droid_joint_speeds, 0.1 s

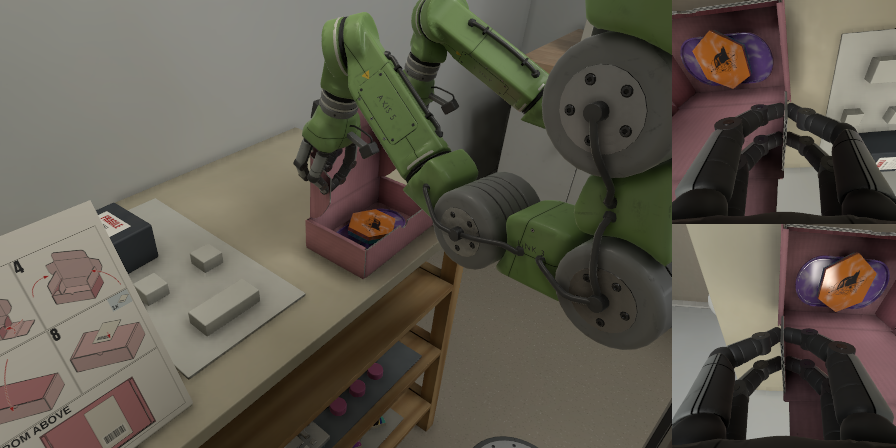R joints -11 -22 96 45 45 -130 -38, 534 -115 161, 26 2 -96, -11 99 -1, 0, tips 18 -7 143, 18 5 142, -18 6 143, -18 -6 143. L joints -13 -17 86 55 51 -138 -31, 532 100 159, 26 -3 -96, 10 99 0, 0, tips 18 7 144, 18 -5 143, -18 -6 144, -18 6 144. Torso joints 688. Base. Camera -2 667 603, 54 -62 -57, -75 -67 1

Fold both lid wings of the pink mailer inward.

[-0.30, -0.77, -0.06, 0.89, -0.76, 0.59, 0.53, 1.00, 0.000, 0.000, 0.000, 0.000, 0.000, 0.000, 0.000, 0.000, 0.000, 0.000, 0.000, 0.000, -0.30, -0.64, -0.13, 0.88, -0.82, 0.60, 0.44, 1.00, 0.000, 0.000, 0.000, 0.000, 0.000, 0.000, 0.000, 0.000, 0.000, 0.000, 0.000, 0.000, -0.003, 0.000, 0.000, 0.00]
